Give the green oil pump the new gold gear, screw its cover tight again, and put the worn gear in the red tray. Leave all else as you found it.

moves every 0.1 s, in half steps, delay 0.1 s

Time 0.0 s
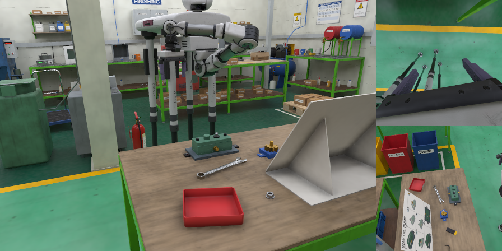C519 R479548572500600500417500444110e568503567

hold
B501499499
B502495498
B505490496
B507485494
B510481492
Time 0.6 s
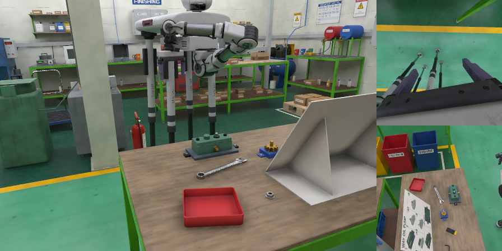C519 R477548570500600500417500445110e567503564

B512476490
B514472488
B515468486
B517465485
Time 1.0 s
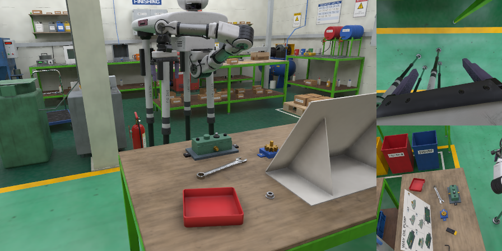C519 R469548561500600500415500447110e558503553

B519462484
B520460483
B521458482
B521456481
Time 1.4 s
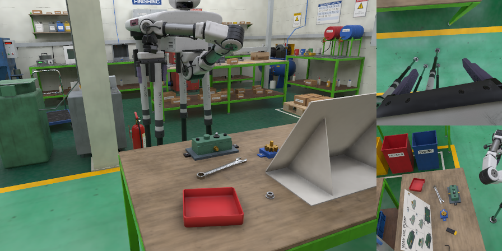C519 R454548547500600500413500451110e543503535

B522455481
B522454480
B522455481
B521456481
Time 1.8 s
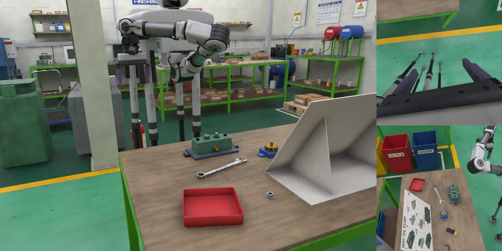C519 R436548531500600500410500456110e524503514

B521457482
B520459482
B519461483
B517464484
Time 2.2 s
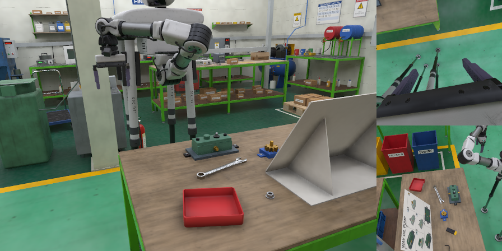C519 R417548516500600500408500461110e504503494

B516467486
B514471488
B513476490
B510480491
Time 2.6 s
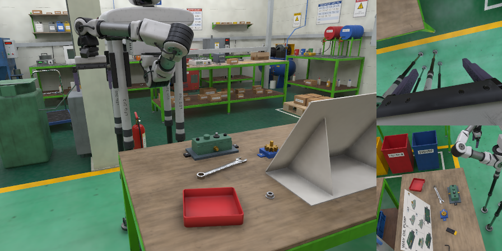C519 R402548506500600500406500465110e488503480

B508484493
B505489495
B503494498
hold
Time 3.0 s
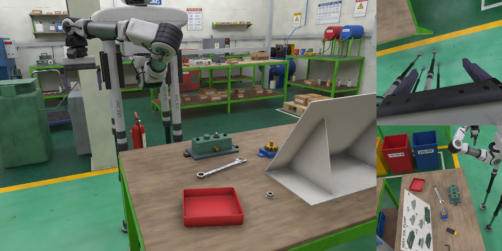C519 R395548501500600500406500467110e480503474

hold
hold
hold
R515502492500500500460
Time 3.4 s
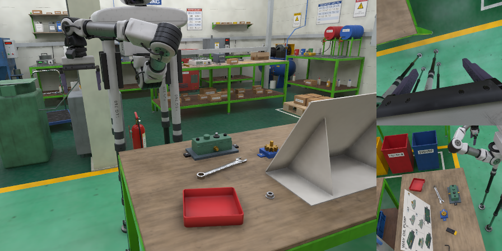C519 R395548501500600500406500467110e480503473

R532504481500500500460
R556508469500498500460
R576512458500498500460
R596514447500498500460
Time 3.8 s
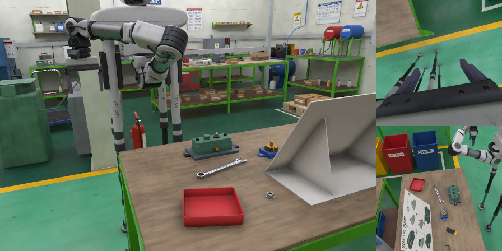C519 R401549497500600500406500467092e487506474

R609514441500498498460e617532563
R615516440500496498460e619514587
R618516443500496498471e612510599
R618518445e598504607
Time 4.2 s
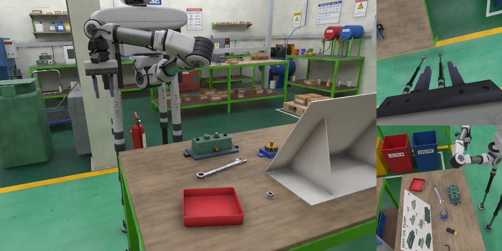C519 R422552485500600500406500465034e511514487

R621518448500498498500e584506609
R622518454500496498500e572504612
R624518460e560510606
R625518466500496498500e549500609
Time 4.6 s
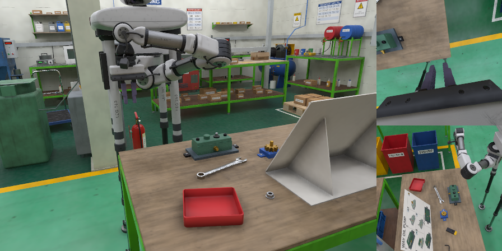C519 R448556475500600500407500463019e529516509

R627518474e539506604
R630518483498496499500e529502606
R630520493e524510601
R628520509500498498500e518510601
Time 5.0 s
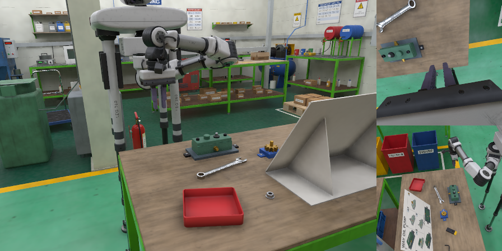C519 R474559469500600500408500461019e538518532

R626520524500498500500e509504607
R623520537500496500500e504512606
R622520547e501526601
R619524552501498498500
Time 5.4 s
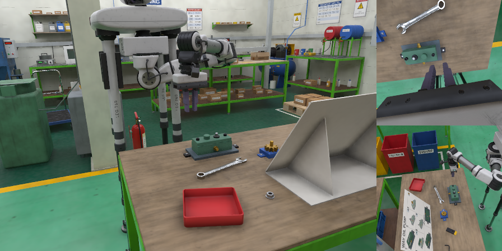C519 R501564473499600500409499459019e540520554

R614526551501496498500
R600534545
R582540537
R551540522500498498500
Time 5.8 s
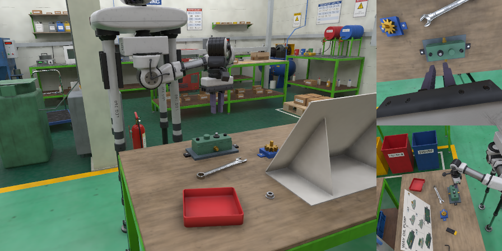C519 R525570484500600500410500457019e539528572

R525536510
R507522502
R502508501500500500500
R500500500
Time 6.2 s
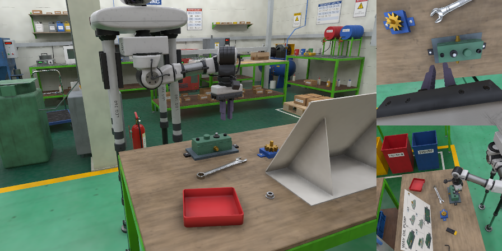C519 R532577487500600500410500456019e539533576

hold
R498502499500502500500
R497516495500518500500
R495534489500538500500
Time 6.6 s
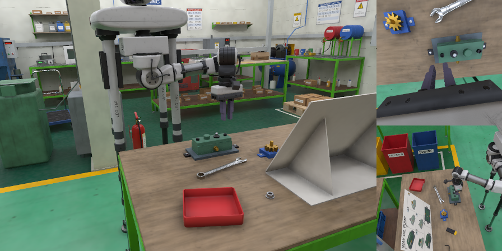C519 R532577487500600500410500457019e539533576

R494548485502552500500
R492552485502554500500
R496546491500536500500
R497534497500516500500
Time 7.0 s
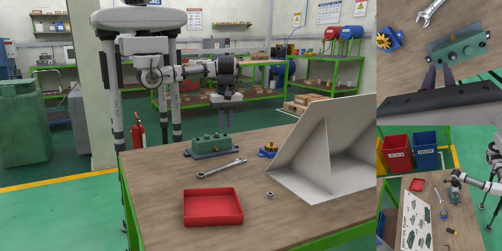C519 R531586484500600501401500488019e540538574

R500520498
R500510498500500500481
hold
hold
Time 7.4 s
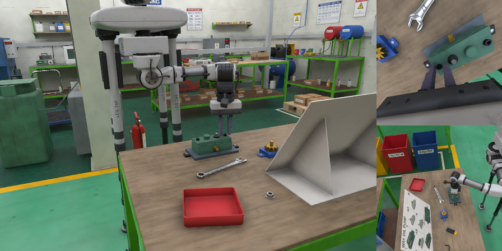C519 R530591484500600501400500496019e540541573

hold
hold
hold
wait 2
R500500500500452500500
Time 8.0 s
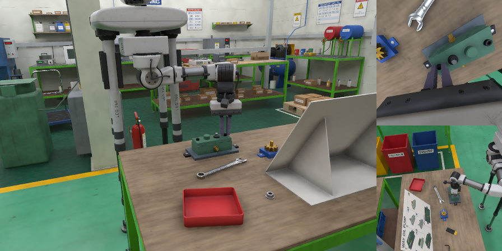C519 R530591484500600501400500495012e540541573

R500500500498402499500
R500500500500380498500
R500500500500380500500
R500500500500378500500
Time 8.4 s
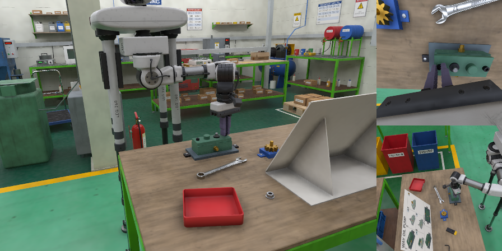C519 R530591484500600500425500434011e540540574

R500500500498378500500
R500500502498378500500
R500500502500378500500e499496504
R500500502500378500500
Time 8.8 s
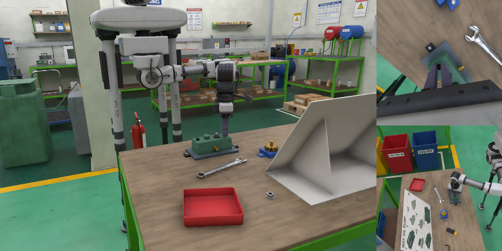C519 R530591484500600500503500400011e540537574

R500500502500378500500
R500500502500378500500
R500500502500378500500
R500500502500378500500e499490504
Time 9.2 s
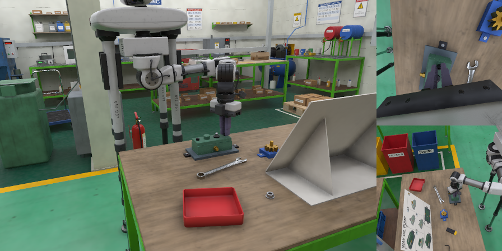C519 R530591484500600500579500439011e539535574

R500500502500378500500
R500500502500378498500
R500500502500378498500
R500500502500380500500
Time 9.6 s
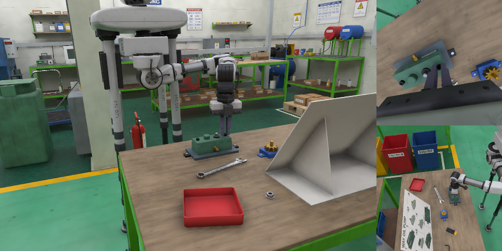C519 R530591484500600500597500523011e539532574

R500500502500380500500e498488500
R500500502500378500500
R500500502500378500500
R500500502500378498500
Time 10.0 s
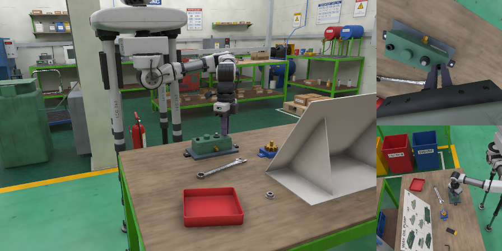C519 R530591484500600500544500590011e539529574

R500500502500378498500e498484499
R500500500500378500500
R500500500500378500500
R500500500500378500500
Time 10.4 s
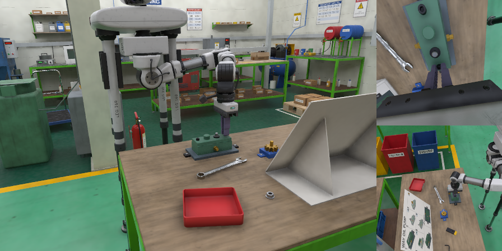C519 R530591484500600500458500591011e538525574

R500500500500386500510
R500500500500424500509
R500500500500466500500
R500500500500490500500
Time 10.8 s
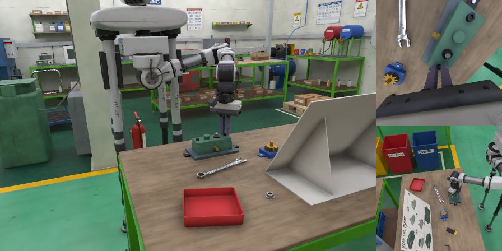C519 R530591484500600501411500545011e537520573

hold
hold
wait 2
R500500500500550500500
R500500502500598500500
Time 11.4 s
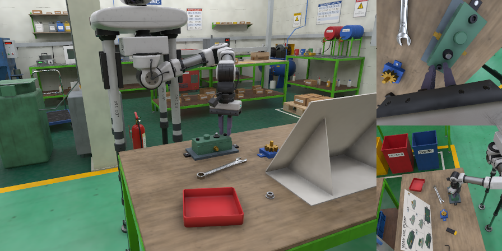C519 R530591484500600501410500544020e537520573

R500500502500620500500e505530505
R500500500500620500500
R500500500500620500500
R500500500500622500500
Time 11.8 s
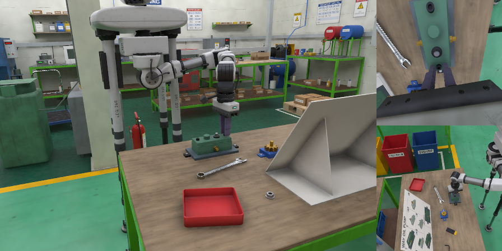C519 R530591484500600500467500594020e538525574

R500500500500622500500
R500500500502620500500
R500500500502620500500e504522499
R500500500500622500500
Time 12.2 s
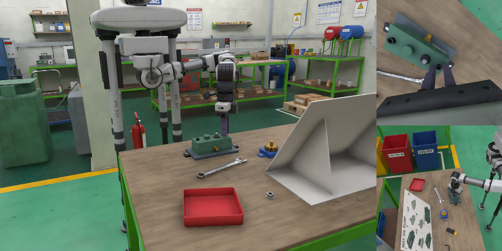C519 R530591484500600500551500586020e539528574

R500500500500622500500
R500500500500620500500
R500500500502620500500
R500502500502622500500
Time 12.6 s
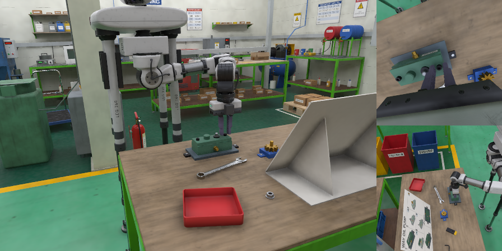C519 R530590484500600500599500515020e539532574

R500502500502622501500e503520495
R500500500500622502500
R500500500500620500500
R500500500500620500500
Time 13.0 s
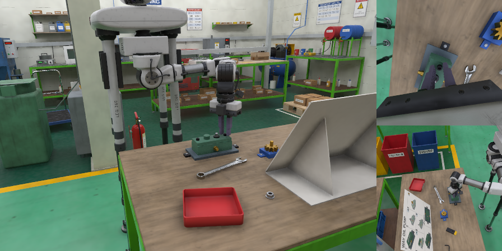C519 R530591484500600500574500433020e540536574

R500500500502622500500
R500500500502622500500
R500500500500620500500
R500500500500620502500e500514502
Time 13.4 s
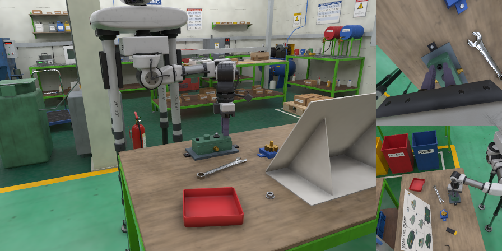C519 R530591484501600500496500400020e540537574

R500500500502622500500
R500500500502622500500
R500498500500622500500
R500500500500614500481
